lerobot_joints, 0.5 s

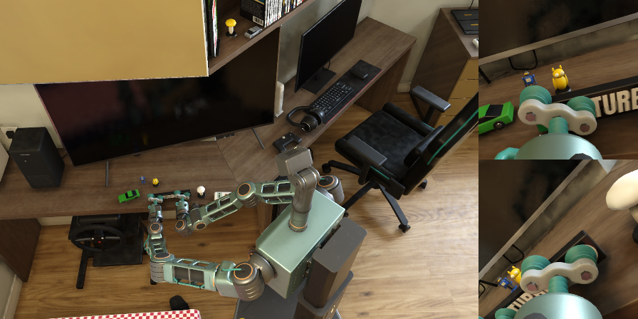R joints 65 -19 70 38 1 101 -32, 673 22 800, 76 -65 -1, -57 -65 -50, 0. L joints 70 25 58 58 -43 -1 -115, 755 118 800, 76 -65 -1, -57 -66 -49, 0. Torso joints 604. Camera -314 716 2515, 42 -47 -78, -75 -66 0
{"right_j1.pos": 64.5, "right_j2.pos": -18.6, "right_j3.pos": 69.7, "right_j4.pos": 37.9, "right_j5.pos": 0.9, "right_j6.pos": 101.2, "right_j7.pos": -32.4, "right_grip.pos": 0, "left_j1.pos": 70.2, "left_j2.pos": 25.1, "left_j3.pos": 58.2, "left_j4.pos": 57.5, "left_j5.pos": -43.1, "left_j6.pos": -1.4, "left_j7.pos": -115.3, "left_grip.pos": 0, "t1.pos": 604.4}

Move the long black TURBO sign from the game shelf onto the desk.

{"right_j1.pos": 63.6, "right_j2.pos": -19.1, "right_j3.pos": 68.2, "right_j4.pos": 36.3, "right_j5.pos": 1.1, "right_j6.pos": 99.6, "right_j7.pos": -32.1, "right_grip.pos": 0, "left_j1.pos": 68.5, "left_j2.pos": 23.8, "left_j3.pos": 58.6, "left_j4.pos": 55.1, "left_j5.pos": -44.4, "left_j6.pos": -1.2, "left_j7.pos": -115.6, "left_grip.pos": 0, "t1.pos": 604.4}
